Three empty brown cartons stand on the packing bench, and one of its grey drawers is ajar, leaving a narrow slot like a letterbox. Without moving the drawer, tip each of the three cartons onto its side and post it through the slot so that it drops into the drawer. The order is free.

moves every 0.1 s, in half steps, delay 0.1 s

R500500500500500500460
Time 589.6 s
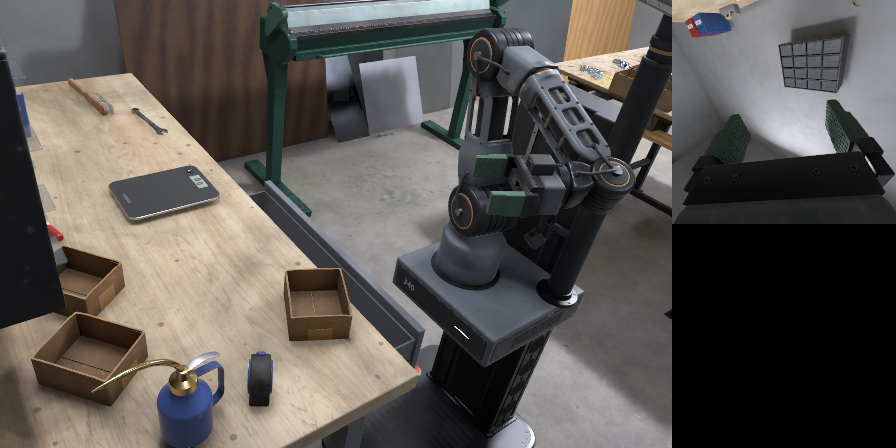C535 R573612442400507498502503400094e592584517

R494504499494504499460
R489512499483508498460
R483518498475512497460
R479520496470516498461
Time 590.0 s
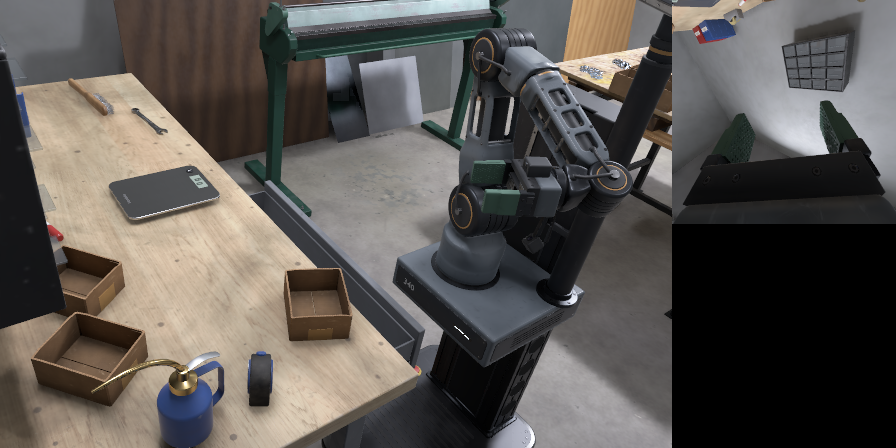C535 R572614442400508502498495400076e592584516

R476522496468518498500
R476524496465518497500
R475524497465518497500
R475524497465518497500
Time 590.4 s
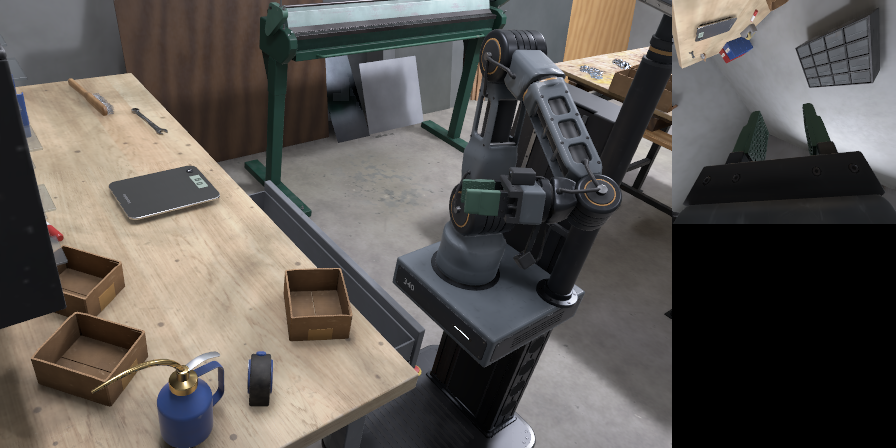C535 R567618441401511512485471405042e596583512

R475524497465518497500
R476524496465518497500
R476524496465518497500
R475524494465516497500
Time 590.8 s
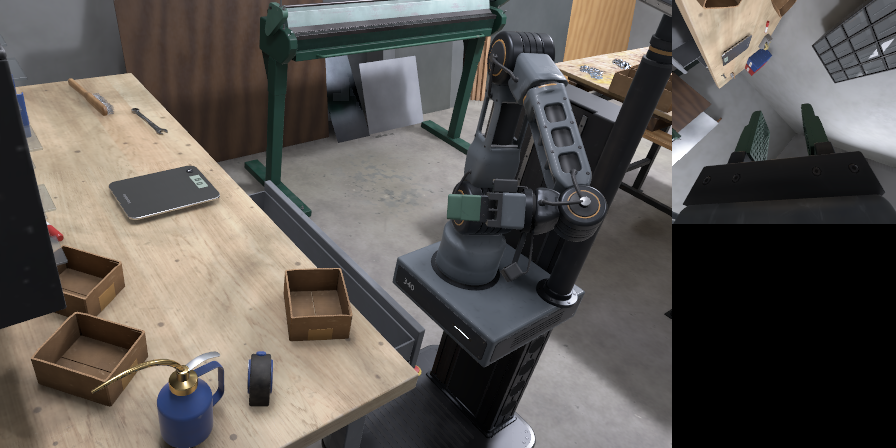C535 R561623441404517522472449419042e598582507

R473522495466518496500
R473522495466518496500
R475524494465518497500
R475524494465518497500
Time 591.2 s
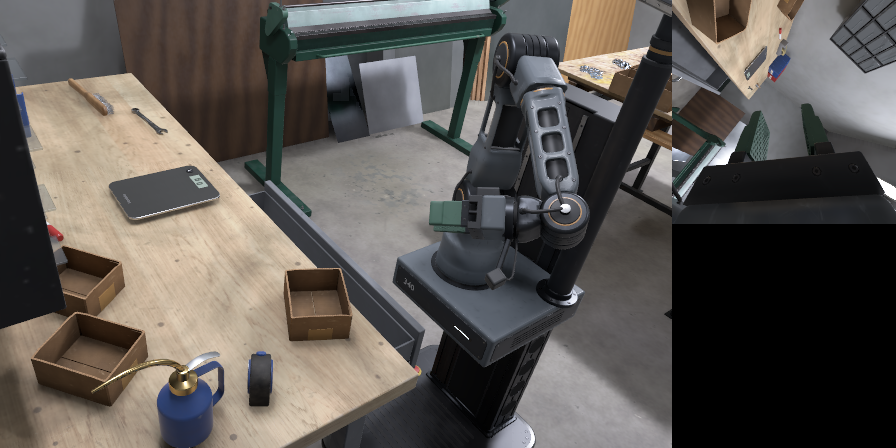C535 R556628439408526529461431439042e599582502

R475524494465518497500
R475524494465516497500
R475522494465516497500
R475522494466518496500
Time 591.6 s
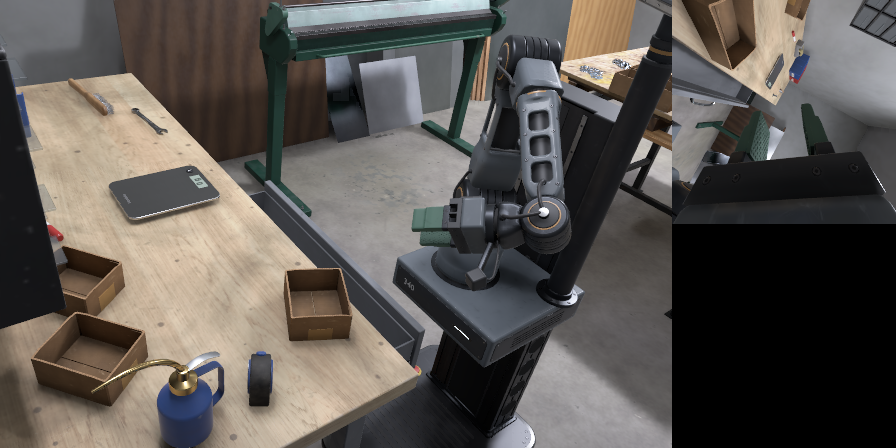C535 R550634438412536532454419465042e599581499

R477524493466518496500
R477524493465518497500
R477524493465518497500
R475524491465518497500
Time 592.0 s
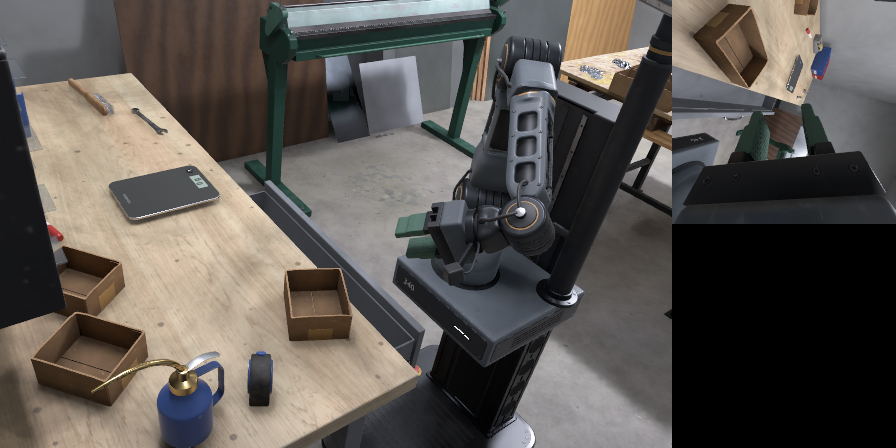C535 R545638437418546533449414493042e599582496

R477524493465518497500
R477524493465516497500
R477526493465516497500
R477526493465518497500
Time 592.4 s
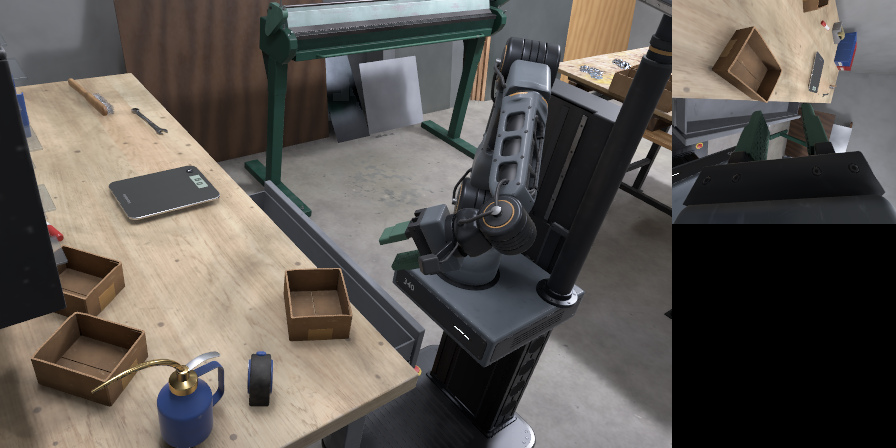C535 R540644435423556530448417522042e598582494

R477526493465518497500
R477524493463518496500
R478526492465518497500
R478526492465518497500
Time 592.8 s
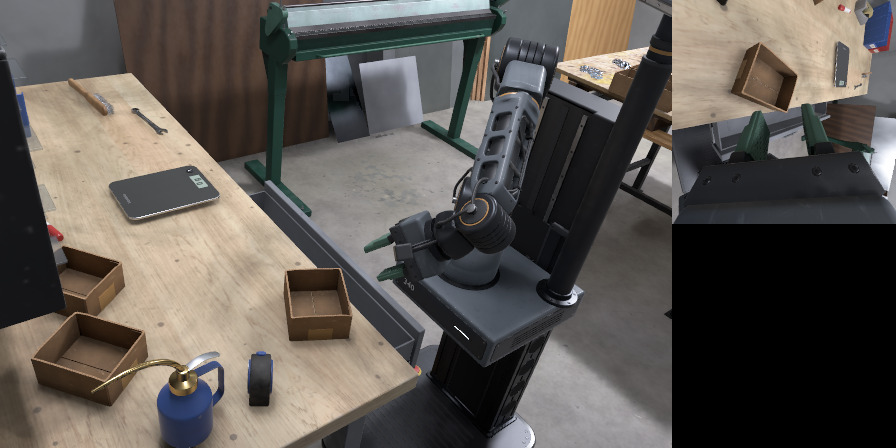C535 R535649433428565524452428550042e597582493

R478528492466518496500
R479526493465516497500
R481528492465516497500
R481528492465518497500
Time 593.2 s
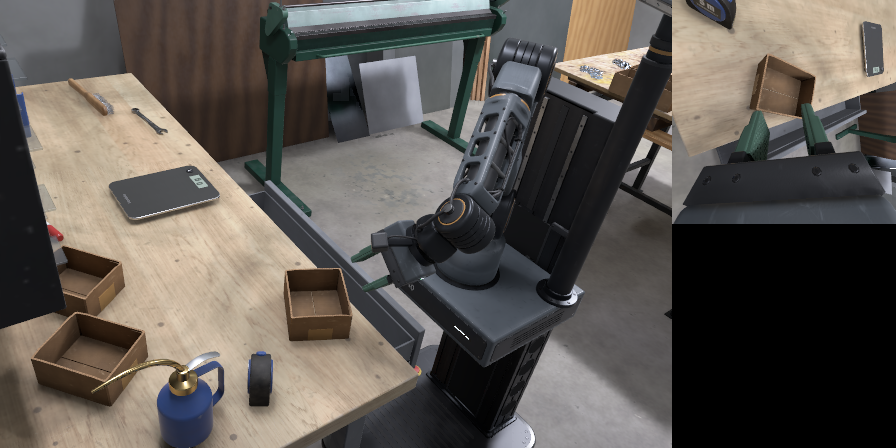C535 R530655432432571515458444572042e596582492

R481528492465518497500
R482528494465518497500
R485530494465518497500
R485530491465518497500
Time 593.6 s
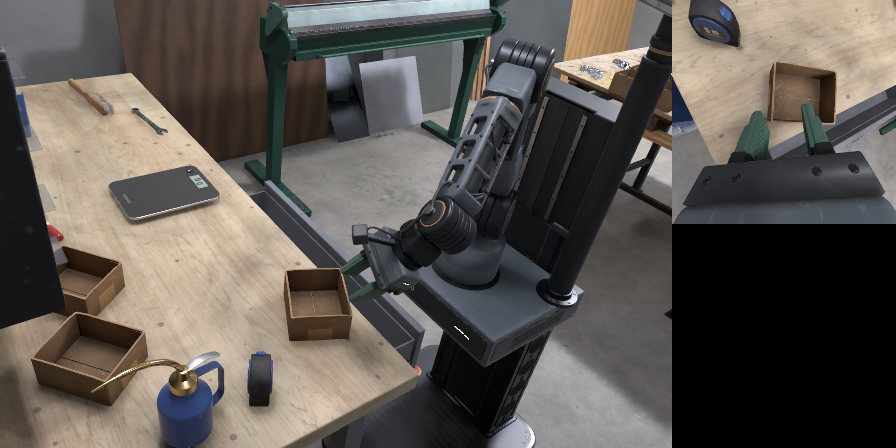C535 R526661430435576505468466589042e595582491

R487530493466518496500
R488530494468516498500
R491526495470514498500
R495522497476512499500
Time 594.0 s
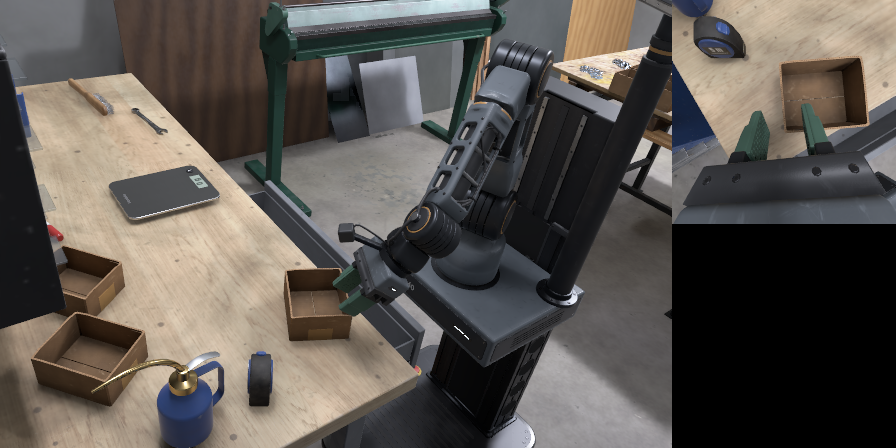C535 R523668428436577494480490597042e593582490

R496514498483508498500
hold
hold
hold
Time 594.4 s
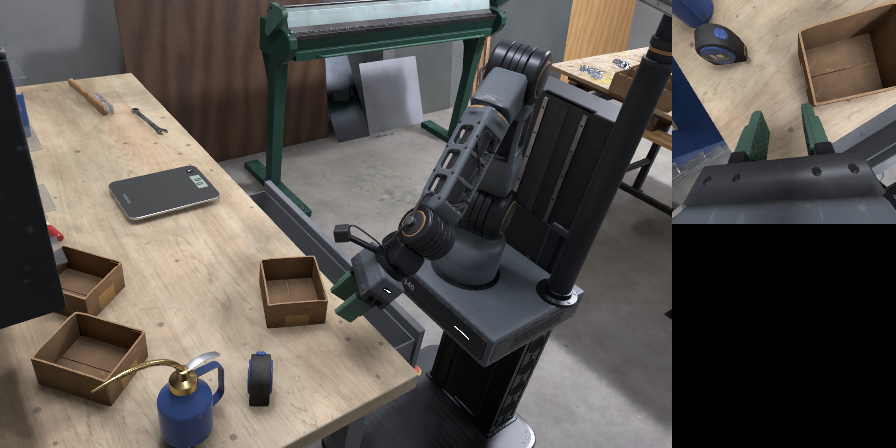C535 R523670428437577490484500599042e592582489

R480486516500496500500
R459476529500494500500
R456492532500494500500
R469518522501494502500
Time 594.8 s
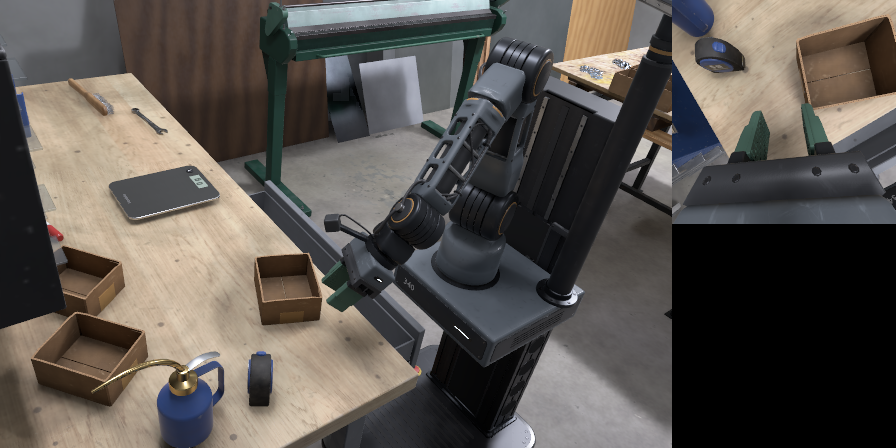C535 R517667432437577488481500598042e593582491

R484520512
hold
hold
R500500500
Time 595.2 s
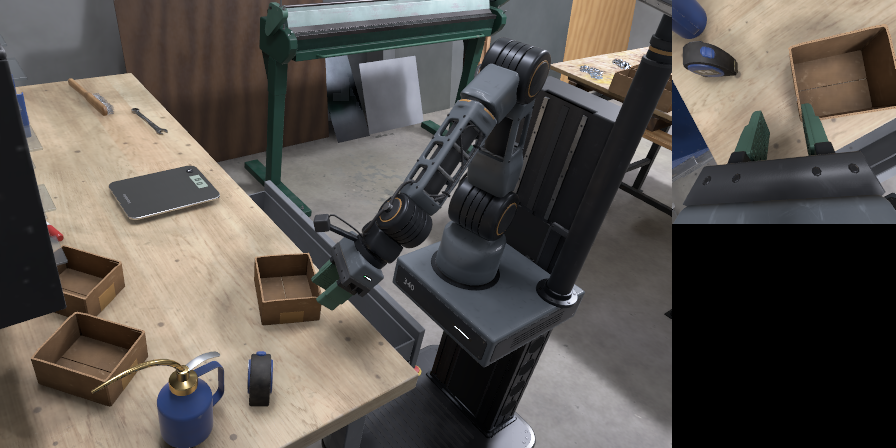C535 R514670434437576487479499598042e591582491

R497498502
R485486510500498500500
R472476517
R472494517497498500500
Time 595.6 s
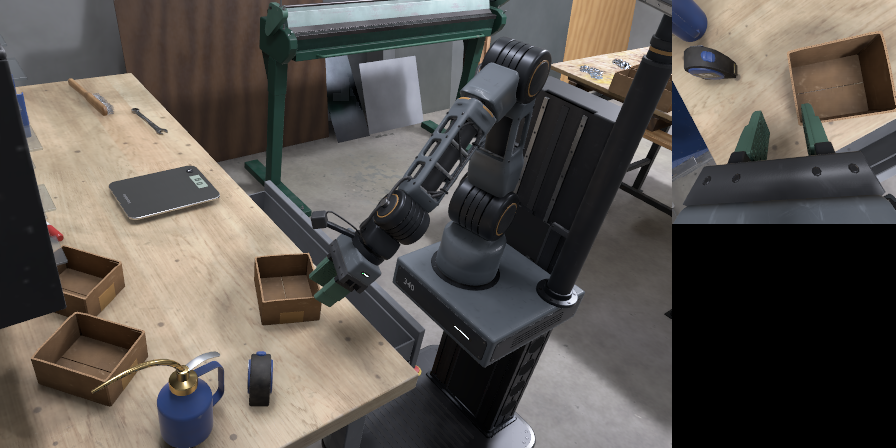C535 R512668436437576487478499598042e592582491

R481518512499498498500
R492522506
hold
hold
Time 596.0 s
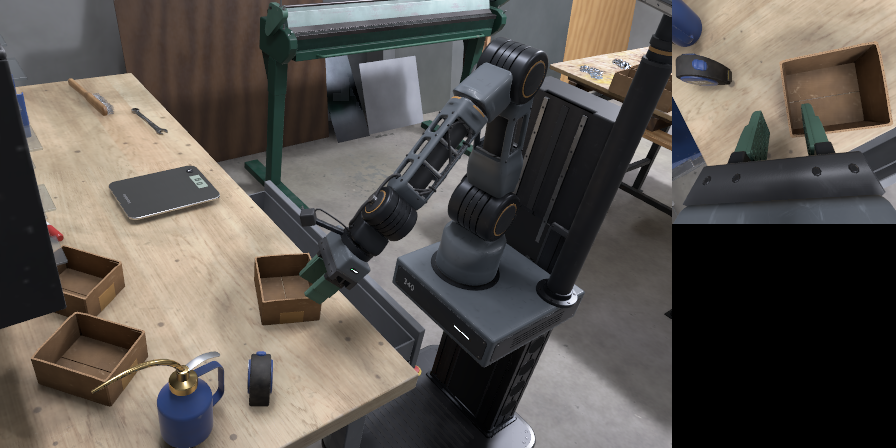C535 R509670438438577485477500597042e590582491

hold
R476510499
R455520495
R448526492
